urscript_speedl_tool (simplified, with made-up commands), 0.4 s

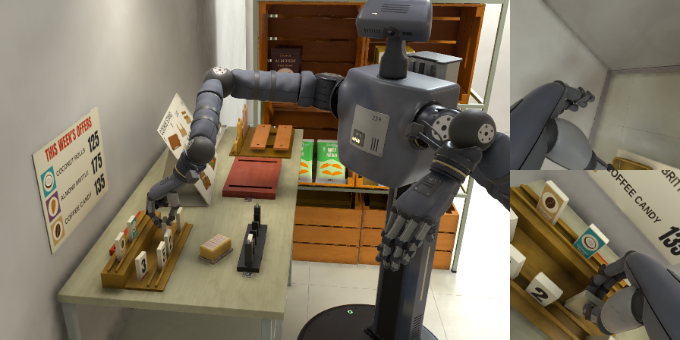R -242 686 1180, 0 100 0, -100 0 -7, 7, tips 15 37 123, 24 59 125, 7 58 125, -9 40 62, -21 39 56. L 262 485 748, 0 100 0, 83 0 55, 96, tips 15 12 123, 21 -106 124, 4 -106 125, -13 -107 122, -28 -104 102. Camera 752, 0 41 91, 100 0 0

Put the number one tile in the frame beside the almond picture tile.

right: speedl(in_tool([0.012, -0.047, -0.145, 0.00, 0.01, 0.25]), a=5)
right: rq_move(255)
right: set_thumb([0.000, 0.000, 0.000])
right: set_index([0.000, 0.000, 0.000])
right: set_middle([0.000, 0.000, 0.000])
right: set_ring([-0.001, 0.000, -0.008])
right: set_little([-0.001, 0.001, -0.006])
left: speedl(in_tool([0.000, 0.000, 0.000, 0.00, 0.00, 0.00]), a=5)
left: rq_move(0)
left: set_thumb([0.000, 0.000, 0.000])
left: set_index([0.000, 0.000, 0.000])
left: set_middle([0.000, 0.000, 0.000])
left: set_ring([0.000, 0.000, 0.000])
left: set_little([0.000, 0.000, 0.000])
